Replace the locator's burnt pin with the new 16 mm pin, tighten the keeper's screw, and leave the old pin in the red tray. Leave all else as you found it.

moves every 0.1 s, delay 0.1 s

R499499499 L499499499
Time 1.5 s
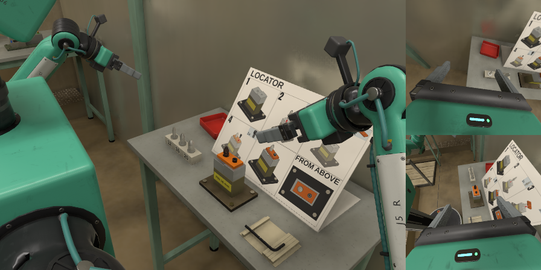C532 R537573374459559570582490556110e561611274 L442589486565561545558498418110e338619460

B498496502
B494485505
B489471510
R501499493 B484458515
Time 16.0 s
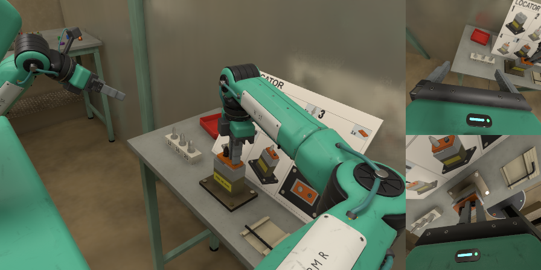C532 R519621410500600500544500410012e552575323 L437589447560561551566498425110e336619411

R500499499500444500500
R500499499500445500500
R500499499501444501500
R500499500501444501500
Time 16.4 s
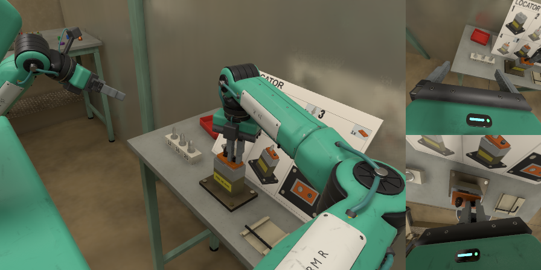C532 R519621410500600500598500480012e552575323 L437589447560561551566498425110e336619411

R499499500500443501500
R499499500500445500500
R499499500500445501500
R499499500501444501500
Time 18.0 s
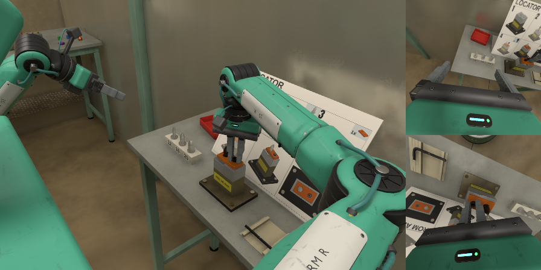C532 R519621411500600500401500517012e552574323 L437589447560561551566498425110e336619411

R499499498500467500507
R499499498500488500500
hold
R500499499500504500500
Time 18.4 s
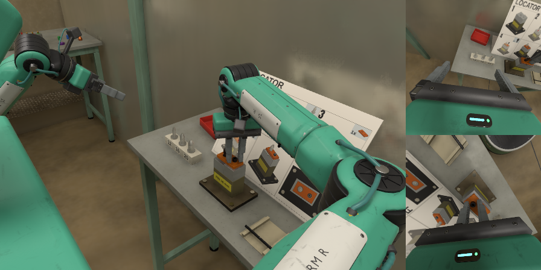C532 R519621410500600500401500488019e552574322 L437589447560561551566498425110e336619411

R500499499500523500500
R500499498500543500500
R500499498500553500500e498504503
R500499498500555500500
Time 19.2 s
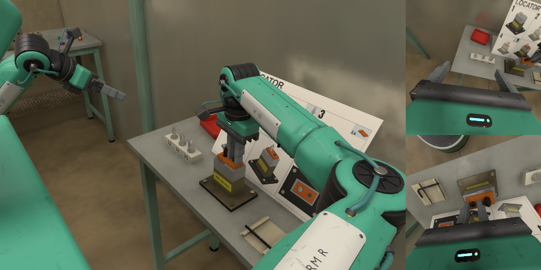C532 R519621411500600499475501597019e552575323 L437589447560561551566498425110e336618411

R500499498501555500500
R500499498501556500500
R500499499500557500500
R500499499500555500500
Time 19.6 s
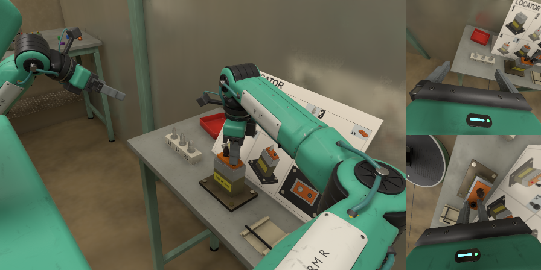C532 R519621410500600500545500589019e552575323 L437589447560561551566498425110e336618411

R500499498500555499500
R500499498500555499500
R499499498500555500500
R499499499501556500500
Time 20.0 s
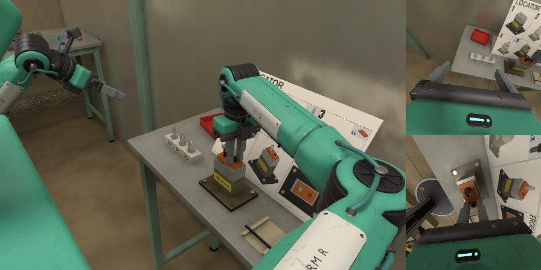C532 R519621410500600500596500529019e552574323 L437589447560561551566498425110e336618411

R500499499501557499500e499504501
R500499498500555499500
R500499498500556500500
R500499499500555500500
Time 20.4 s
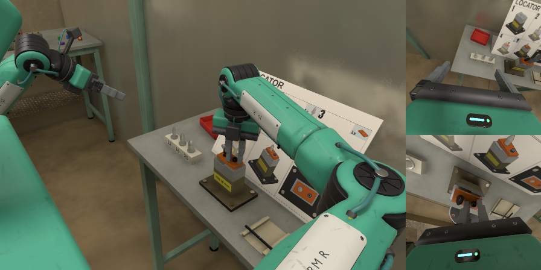C532 R519621410500600500581500441019e552575323 L437589447560561551566498425110e336618411

R500499499500556500500
R500499499500556499500
R500499498500556499500
R500499498500556499500
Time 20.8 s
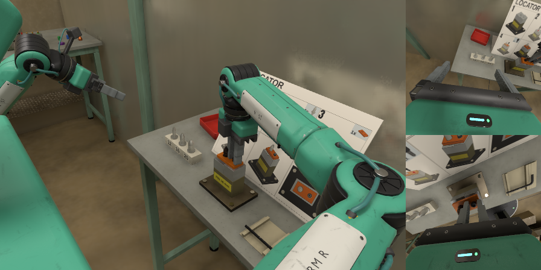C532 R519621410500600500523500403019e552575323 L437589447560561551566498425110e336618411

R500499498500556500500
R500498499500556500500
R500499499500556500500
R499499499500552499500
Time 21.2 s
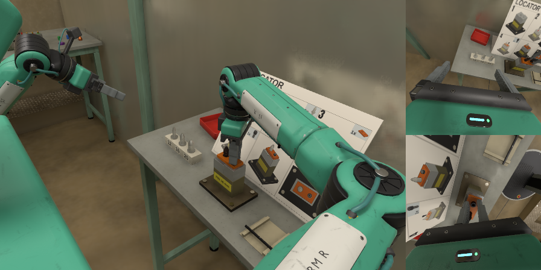C532 R519621410500600500445500417019e552575323 L437589447560561551566498425110e336618411

R499499498500534499500
hold
hold
R500499499500500500481
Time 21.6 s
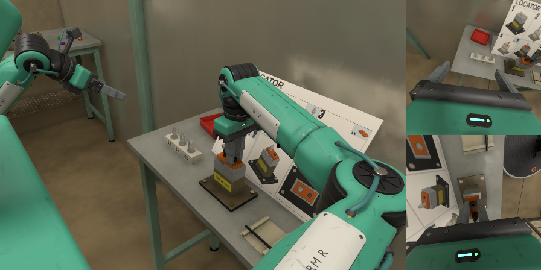C532 R519621410500600500422500437017e552575323 L437589447560561551566498425110e336619411

hold
hold
hold
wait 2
R500499498501477501500
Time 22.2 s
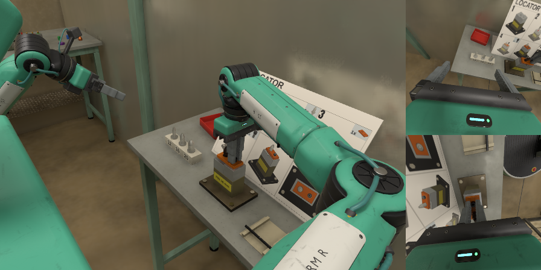C532 R519621410500600500422500437012e552575323 L437589447560561551566498425110e336619411

R500499498500454501500
R500499498500446500500
R500499499500445500500
R500499499500445501500
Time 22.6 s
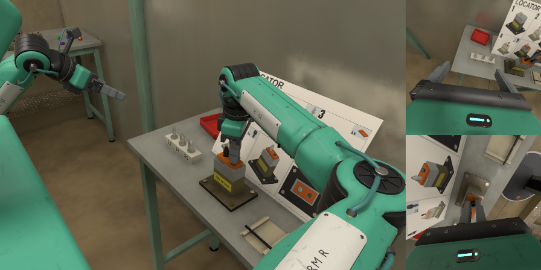C532 R519621410500600500484500401012e552575323 L437589447560561551566498425110e336619411

R500499499500444501500
R500499499500444500500
R500499499500444500500
R500499499500444500500
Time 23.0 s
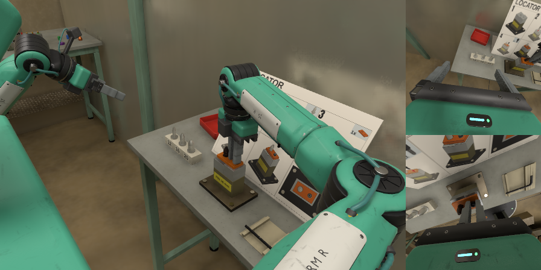C532 R519621410500600499569499428012e552574323 L437589447560561551566498425110e336619411

R500499499500445501500
R500499499501445501500
R499499499501445501500
R499499499500444501500
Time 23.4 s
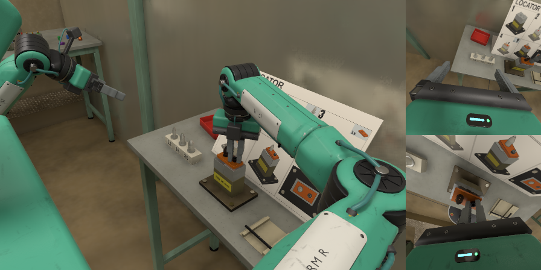C532 R519621410500600500600500501012e552574322 L437589447560561551566498425110e336619411

R499499499500444501500
R499499499500445501500
R499499499501444501500
R499499499500444501500
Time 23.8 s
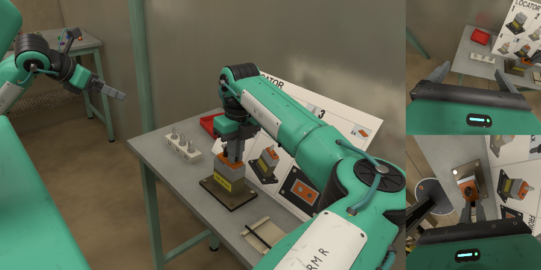C532 R519621410500600500575500566012e552574323 L437589447560561551566498425110e336619411

R499499499500445501500
R499499499500444501500e498505503
R499499499500444501500
R499499499500444501500
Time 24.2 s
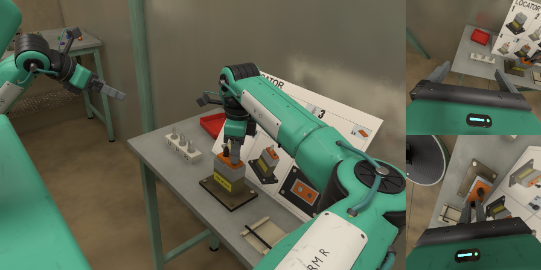C532 R519621410500600500504500600012e552575323 L437589447560561551566498425110e336618410

R498499499500444501500
R498499499500444501500
R499499499500444501500
R499499498500445501500
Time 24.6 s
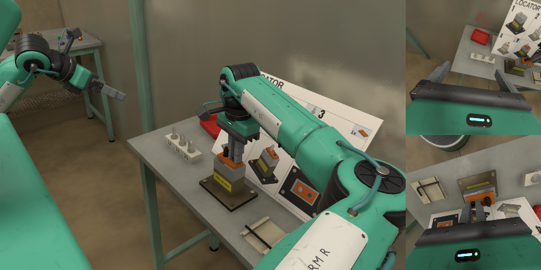C532 R519621410500600500422500563012e552574323 L437589447560561551566498425110e336618410

R499499498500445500500
R499499498500444500500
R499499498500448501514
R499499498500468500507
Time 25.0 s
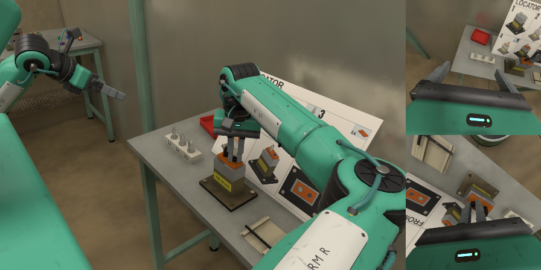C532 R519621410500600500400500498013e552574323 L437589447560561551566498425110e336618410

R499499498500488500500
hold
R500499499500504500500
R500499499500523500500
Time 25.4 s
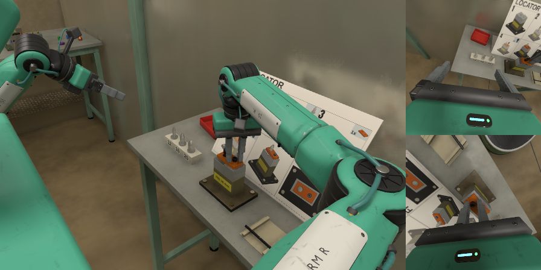C532 R519621410500600500400500494019e552574323 L437589447560561551566498425110e336618410

R500499498500543500500
R500499498500553500500
R500499498500556500500
R500499499500556499500
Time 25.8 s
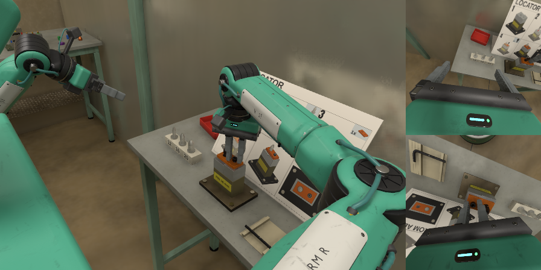C532 R519621410500600500418500557019e552574323 L437589447560561551566498425110e336618410

R500499499500556499500e498503501
R500499499501555500500
R500499498501556500500
R500497498500556500500
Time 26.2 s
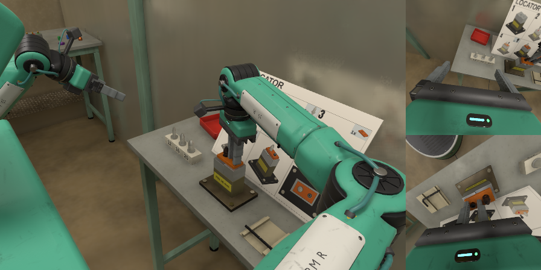C532 R519621411500600500485500599019e552574322 L437589447560561551566498425110e336619412

R500499498500556500500
R500499499500556499500
R500500499500555499500
R499499499500556500500e498504503
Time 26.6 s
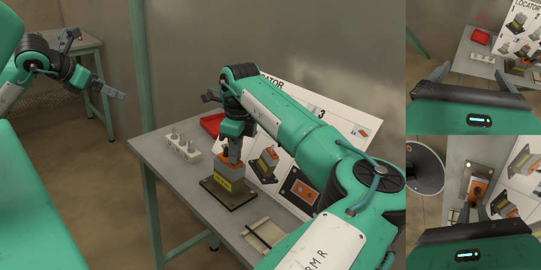C532 R519621410500600500562500579019e552574323 L437589447560561551566498425110e336619412

R500499498501556500500
R500499498501555499500
R500500498500555499500
R499499499500555500500
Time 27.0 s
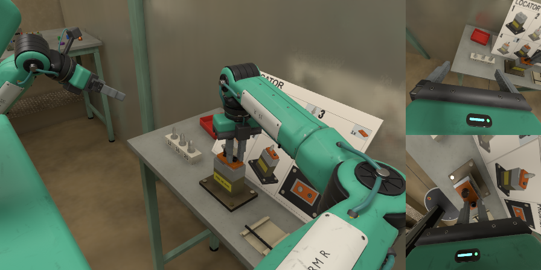C532 R519621410500600500600500509019e552575323 L437589447560561551566498425110e336619411

R500499499500556500500
R500499498500555499500
R500499498500556499500
R500499499500556500500
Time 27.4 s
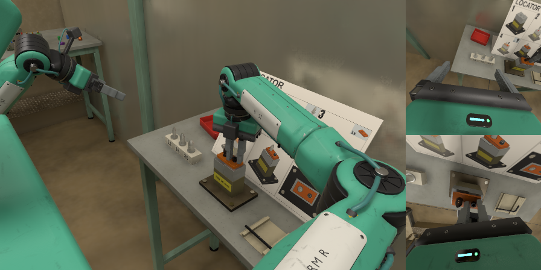C532 R519621410500600500567500426019e552575323 L437589447560561551566498425110e336618411

R500499499500556500500
R500499498500555499500
R499499498500556499500
R500498499501556499500
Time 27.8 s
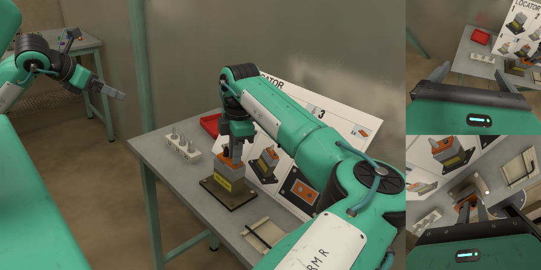C532 R519621410500600500502500400019e552575323 L437589447560561551566498425110e336618411

R500499499501556500500
R500499498500555500500
R500499498500551500500
R500499499500533500500
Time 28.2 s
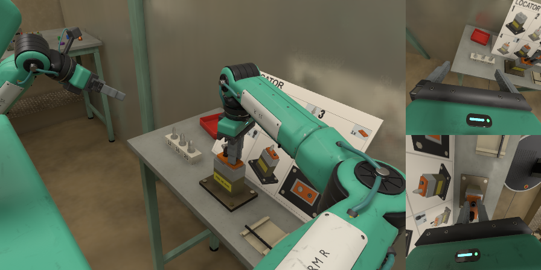C532 R519621410500600500430500429019e552575323 L437589447560561551566498425110e336618411

hold
R499499498500502500500
R499499498500500500481
hold
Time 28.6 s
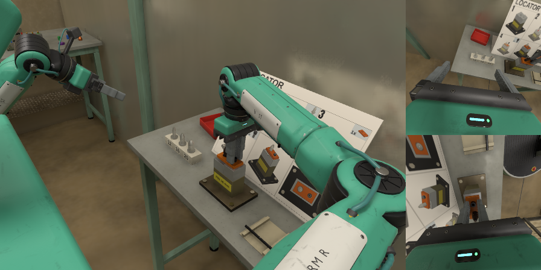C532 R519621410500600500422500437014e552575323 L437589447560561551566498425110e336618411

hold
hold
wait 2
R500499498500477500500
R500499498500454500500e498505503
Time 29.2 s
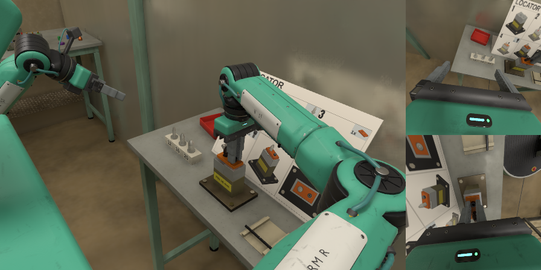C532 R519621410500600500438500422012e552575323 L437589447560561551566498425110e336618411

R500499498500445500500
R500499498500445500500
R500499499500444501500
R500499499500445501500
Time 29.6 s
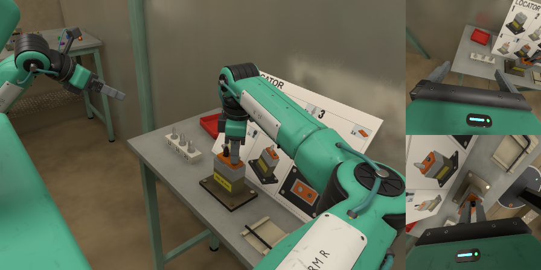C532 R519621410500600500505500400012e552575323 L437589447560561551566498425110e336618410

R500499499500445500500
R500499499500444500500
R500499499500444500500
R500499499500444500500
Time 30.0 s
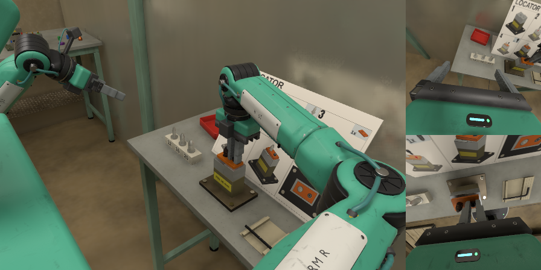C532 R519621410500600500582500443012e552575323 L437589447560561551566498425110e336618410

R500499499500445501500
R500499500500445501500
R499499500501445501500
R499499500501445501500
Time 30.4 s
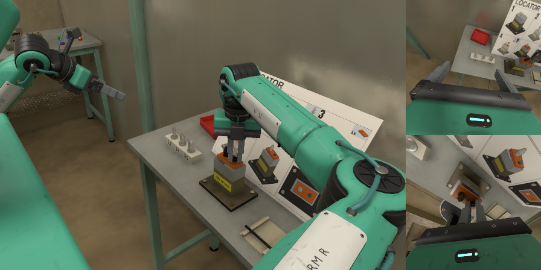C532 R519621410500600500599500511012e552574323 L437589447560561551566498425110e336618410

R499499500501444501500
R499499500500443501500
R499499499500444501500
R499499499500445501500
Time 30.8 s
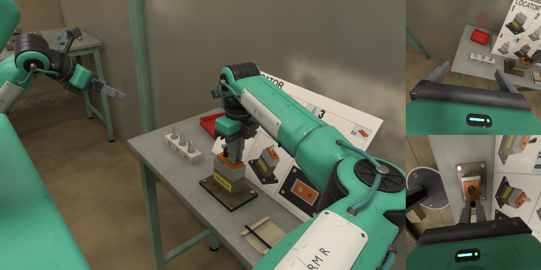C532 R519620410500600500552500586012e552574323 L437589447560561551566498425110e336618410

R499499499501444501500
R498499499500444501500e498505502
R498499499500444501500
R498499499500444501500
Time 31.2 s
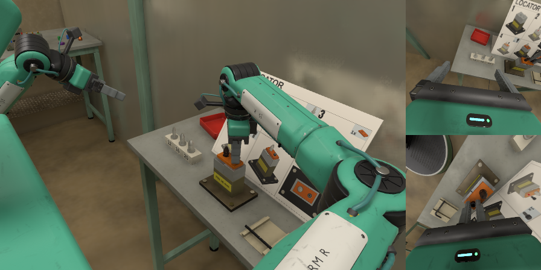C532 R519620410500600500473500596012e552575323 L437589447560561551566498425110e336619411

R498499499500445501500
R498499499500444501500
R498499498500444501500
R499499498500444501500
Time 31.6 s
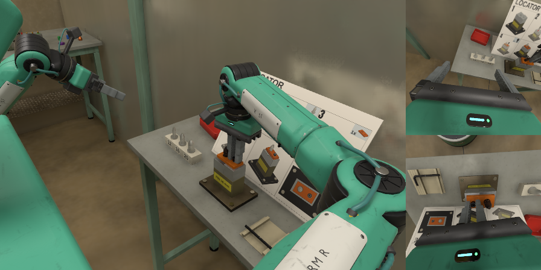C532 R519620410500600500416500555012e552574323 L437589447560561551566498425110e336619411

R499499498500444501500
R499499498500448500514
R499499498500467500507
R500499498500491500500
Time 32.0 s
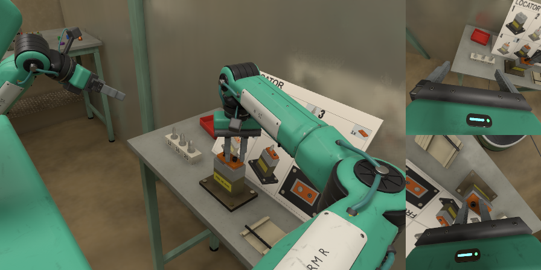C532 R519620410500600500401500489019e552574323 L437589447560561551566498425110e336619411

R500499499500521500500
R500499499500544500500
R500499499500554500500
R500499498500555500500
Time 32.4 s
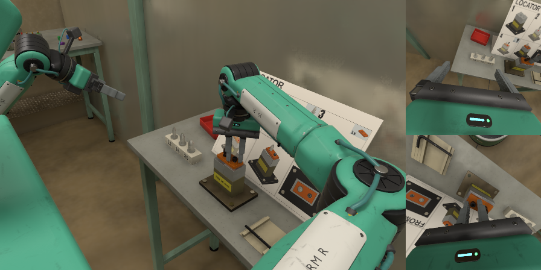C532 R519620411500600500408500538019e552574323 L437589447560561551566498425110e336618411

R500499498501556500500
R500499498501556499500
R500499498500556499500
R499498499500555500500
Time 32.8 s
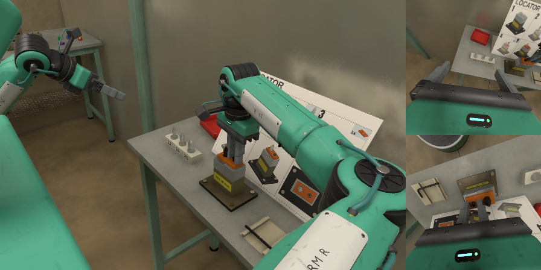C532 R519620410500600500475500597019e552574323 L437589447560561551566498425110e336618411

R499498499500556500500
R500499499500556500500e498505502
R500500498501556500500
R500500498501555499500
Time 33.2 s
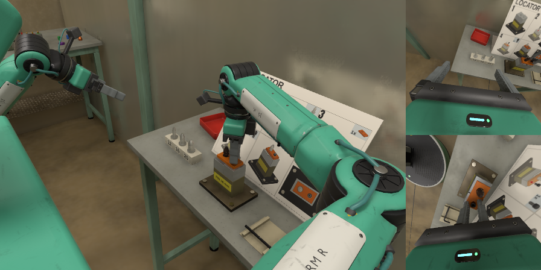C532 R519621410500600500553500585019e552575323 L437589447560561551566498425110e336619411

R500498498500556499500
R499498499500556500500
R500499499500556500500
R500499499500555500500
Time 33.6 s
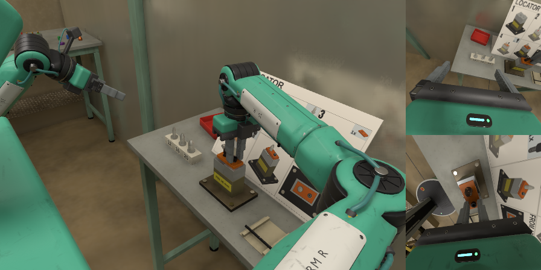C532 R519620410500600500598500518019e552575323 L437589447560561551566498425110e336619411

R500499498500556499500
R500499498500555499500
R500499498500555499500
R500499499501556499500
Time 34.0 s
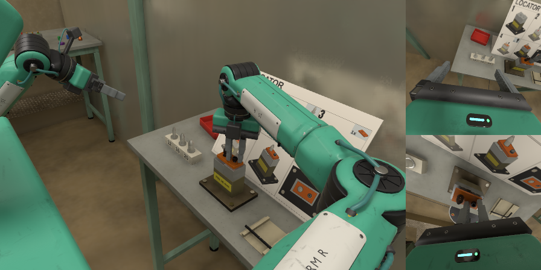C532 R519620410500600500581500441019e552574323 L437589447560561551566498425110e336619411

R500499499501556499500
R500499498500556500500
R500499498500555500500e498505503
R500499499500555500500
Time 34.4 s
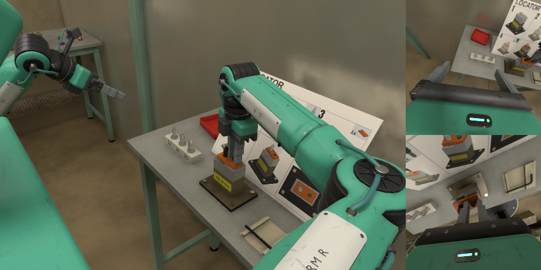C532 R519620410500600500522500402019e552575323 L437589447560561551566498425110e336618411

R499500499500555500500
R499499499500556499500
R499499498500556499500
R500498498501553499500
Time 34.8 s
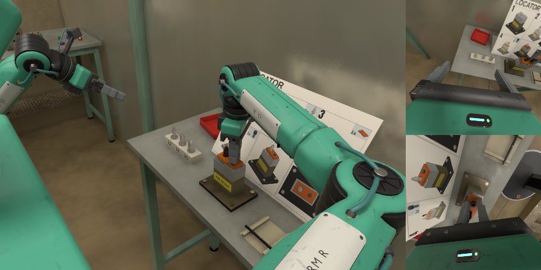C532 R519620410500600500445500417019e552575323 L437589447560561551566498425110e336618411

R500499498501534500500
hold
R500499499
R500499499500500500481
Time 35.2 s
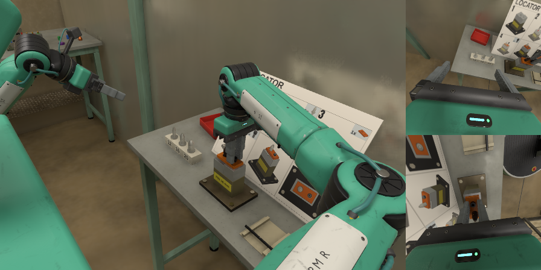C532 R519620410500600500422500437018e552575323 L437589447560561551566498425110e336618411

hold
hold
hold
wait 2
R500499498500477500500
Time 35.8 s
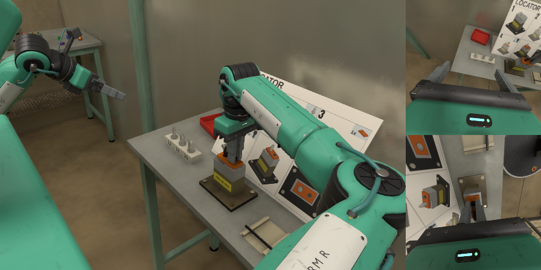C532 R519620410500600500422500437012e552575323 L437589447560561551566498425110e336618411

R500499498500455500500
R500499498500445500500
R500499498500445500500
R500499499499444500500
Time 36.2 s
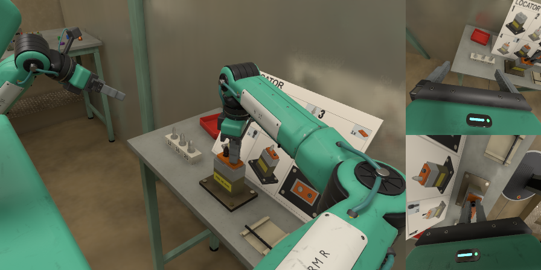C532 R519620410500600501484501401012e552575322 L437589447560561551566498425110e336618411

R500499499499445500500
R500499499500445501500
R500499499500444501500
R500499499500445500500
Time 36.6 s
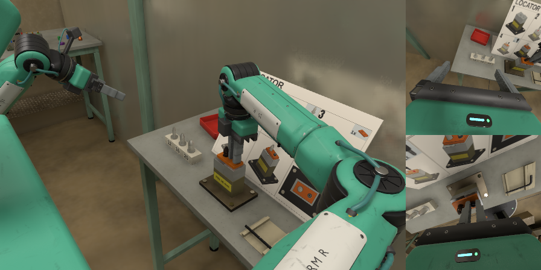C532 R519620410500600499568500427012e552574323 L437589447560561551566498425110e336618411

R500499499501444500500
R500499499501445501500
R500499499500444501500
R499499500500445501500
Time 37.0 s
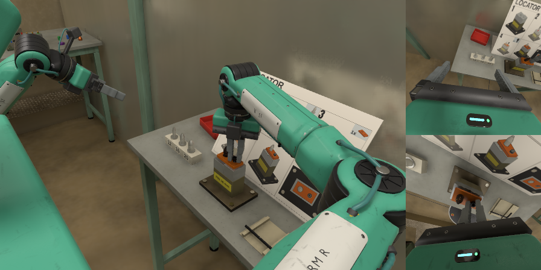C532 R519620410500600500599500489012e552574323 L437589447560561551566498425110e336618411

R499499500500444501500
R499499500501445501500
R499499500501444501500
R499499499500445501500
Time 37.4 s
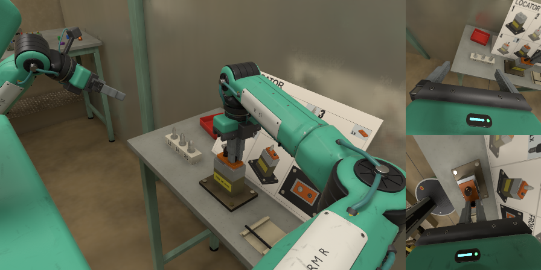C532 R519620410500600500576500565012e552574323 L437589447560561551566498425110e336618411

R499499499500445500500
R499499499500445500500
R499499499500448501500
R499498499500467501500
